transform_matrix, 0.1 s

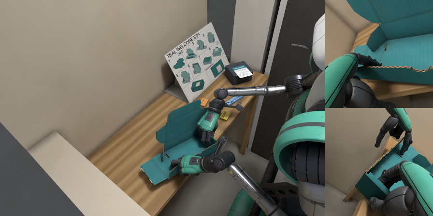R 382 -6 30, -5 21 -98, 7 98 21, 5, tips 17 37 123, 23 60 124, 6 55 123, -10 43 55, -22 42 50. L 384 183 46, 18 3 -98, -96 -20 -18, 80, tips 19 -11 127, 24 -103 125, 8 -109 124, -10 -40 66, -21 -39 60. Base. Camera 108 590 910, 47 -54 -70, -82 -55 -13
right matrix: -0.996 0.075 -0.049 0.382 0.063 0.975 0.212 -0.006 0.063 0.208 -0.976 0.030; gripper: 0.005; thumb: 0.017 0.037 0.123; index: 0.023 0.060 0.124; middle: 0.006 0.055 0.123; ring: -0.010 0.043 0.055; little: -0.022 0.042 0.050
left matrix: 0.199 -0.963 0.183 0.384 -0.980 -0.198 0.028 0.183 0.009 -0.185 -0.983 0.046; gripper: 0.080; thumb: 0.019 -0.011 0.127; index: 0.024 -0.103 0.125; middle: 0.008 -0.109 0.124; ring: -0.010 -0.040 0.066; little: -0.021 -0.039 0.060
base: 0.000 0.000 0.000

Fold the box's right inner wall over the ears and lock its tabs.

right matrix: -0.994 0.083 -0.066 0.383 0.068 0.976 0.204 -0.006 0.081 0.199 -0.977 0.019; gripper: 0.000; thumb: 0.014 0.050 0.119; index: 0.022 0.052 0.121; middle: 0.006 0.055 0.122; ring: -0.010 0.043 0.056; little: -0.022 0.042 0.051
left matrix: 0.200 -0.963 0.180 0.385 -0.980 -0.198 0.028 0.183 0.009 -0.182 -0.983 0.045; gripper: 0.079; middle: 0.007 -0.108 0.124
